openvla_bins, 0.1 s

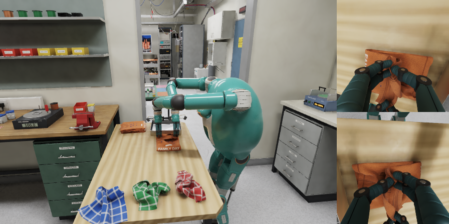R 53 160 1371, 3 99 11, 9 11 -99, 0, tips 0 -6 142, 12 8 144, -12 8 145. L -68 165 1366, 4 99 12, -9 -12 99, 0, tips 0 5 141, 12 -9 145, -12 -8 145. Base. Camera 668, -2 -95 -32

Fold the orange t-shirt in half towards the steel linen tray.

127 130 132 125 128 128 0 128 128 128 128 128 128 128 128 128 128 130 133 125 128 128 0 128 128 128 128 128 128 128 128 128 128 128 128
